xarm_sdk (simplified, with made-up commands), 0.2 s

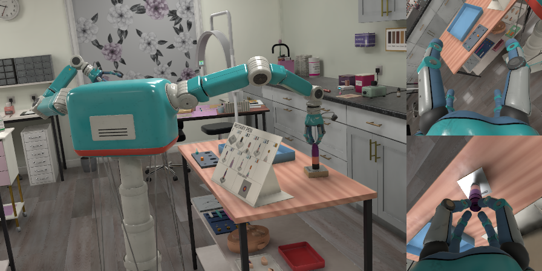R 204 -797 154, 1 -1 -100, -52 86 -1, 22, tips 0 -16 123, 18 0 122, 0 19 122, -16 0 122. L 389 222 433, 9 -76 -64, -96 -23 14, 126, tips 0 73 123, 73 0 123, 0 -73 123, -73 0 123. Base. Camera -1762 -783 658, 95 24 -22, 22 -97 -9
right.set_servo_cartesian([204.3, -797.2, 153.7, -179.5, 0.2, -148.9])
right.set_gripper_position(146)
right.move_thumb(0.0, -16.4, 122.6)
right.move_index(18.0, 0.0, 122.4)
right.move_middle(0.0, 18.7, 122.4)
right.move_ring(-16.3, 0.0, 122.4)
left.set_servo_cartesian([388.8, 222.2, 433.5, 167.7, -48.7, -67.0])
left.set_gripper_position(850)
left.move_thumb(0.0, 72.7, 123.1)
left.move_index(72.8, 0.0, 123.1)
left.move_middle(0.0, -72.8, 123.1)
left.move_ring(-72.8, 0.0, 123.1)
base.move(0.0, 0.0, 0.0)

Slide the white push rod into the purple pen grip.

right.set_servo_cartesian([203.9, -797.4, 153.6, -179.5, 0.2, -149.0])
right.set_gripper_position(159)
right.move_thumb(0.0, -18.1, 123.3)
right.move_index(19.1, 0.0, 123.6)
right.move_middle(0.0, 18.4, 122.8)
right.move_ring(-17.9, 0.0, 122.5)
left.set_servo_cartesian([388.9, 222.2, 433.5, 167.7, -48.7, -67.0])
base.move(-0.1, 0.0, 0.0)
